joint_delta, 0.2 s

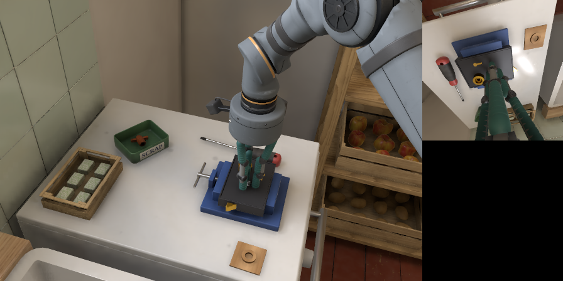R joints 45 -1 50 91 -12 46 95, 470 -396 69, -1 0 -100, -49 87 1, 16. Torso joints 840. Camera 395 221 714, 19 -73 -66, -96 -28 4

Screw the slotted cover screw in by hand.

R531461500498503501231500
